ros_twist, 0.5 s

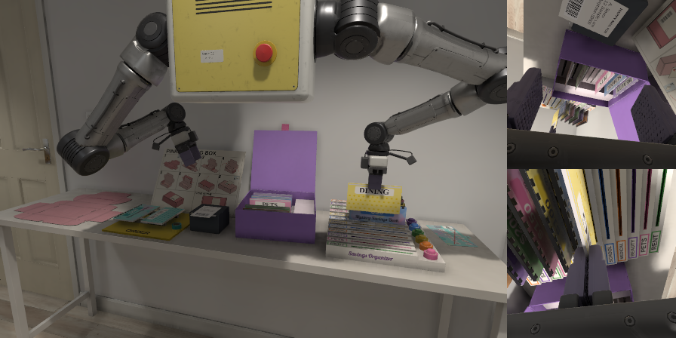R 342 -342 1006, 0 0 -100, -100 2 0, 1. L 290 291 1073, 9 -38 -92, 97 24 0, 94. Base. Camera -679 -203 1253, 95 26 -20, 26 -96 0

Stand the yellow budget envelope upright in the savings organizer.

right_twist: {linear: {x: 0.004, y: -0.028, z: -0.077}, angular: {x: -0.01, y: 0.00, z: -0.01}}
right_gripper: {position: 0.000}
left_twist: {linear: {x: 0.000, y: 0.000, z: 0.000}, angular: {x: 0.00, y: 0.00, z: 0.00}}
left_gripper: {position: 0.094}
cmd_vel: {linear: {x: 0.000, y: 0.000}, angular: {z: 0.000}}
